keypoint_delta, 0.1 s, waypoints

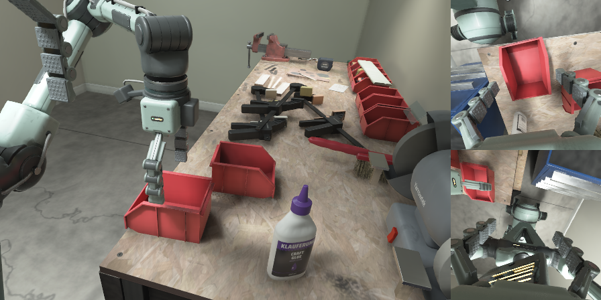R -179 125 242, 0 100 0, -25 0 -97, 116. L -79 320 441, 0 100 1, 18 -1 98, 116. Camera 1317, 3 50 87, 100 -6 0

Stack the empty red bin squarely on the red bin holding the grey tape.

R500500500 L499502501500502498500500498
